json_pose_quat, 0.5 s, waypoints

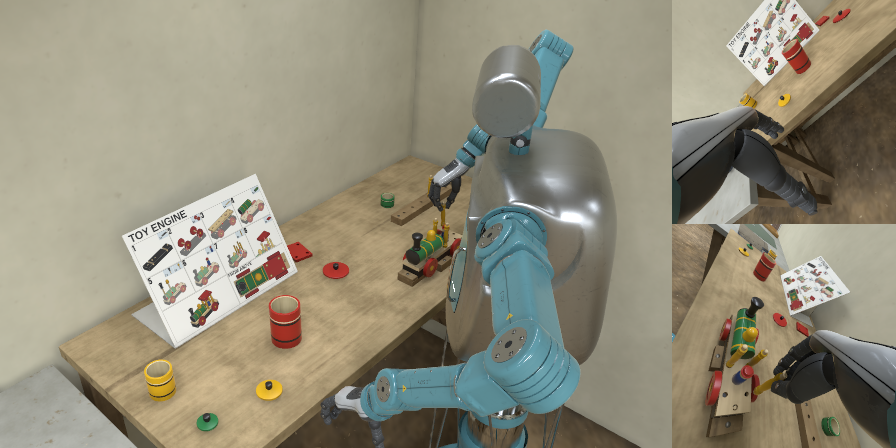R 199 -449 145, 0 0 -100, 89 45 0, 4, tips 14 38 124, 22 60 126, 4 55 125. L 285 376 108, 1 0 -100, -89 45 -1, 96, tips 15 12 123, 21 -106 124, 4 -106 125. Base. Camera 118 1194 1092, 20 -82 -53, -97 -23 -1
{"right": {"position": [0.199, -0.449, 0.145], "rotation": [0.000, 0.525, 0.851, 0.000], "gripper": 0.004, "thumb": [0.014, 0.038, 0.124], "index": [0.022, 0.060, 0.126], "middle": [0.004, 0.055, 0.125]}, "left": {"position": [0.285, 0.376, 0.108], "rotation": [0.002, -0.523, 0.852, -0.003], "gripper": 0.096, "thumb": [0.015, 0.012, 0.123], "index": [0.021, -0.106, 0.124], "middle": [0.004, -0.106, 0.125]}, "base": [0.000, 0.000, 0.000]}

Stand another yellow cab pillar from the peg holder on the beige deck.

{"right": {"position": [0.193, -0.442, 0.135], "rotation": [-0.002, 0.524, 0.852, 0.001], "gripper": 0.000, "thumb": [0.016, 0.044, 0.122], "index": [0.022, 0.055, 0.124], "middle": [0.004, 0.054, 0.126]}, "left": {"position": [0.286, 0.375, 0.107], "rotation": [0.001, -0.527, 0.850, -0.001]}, "base": [0.000, -0.001, 0.000]}
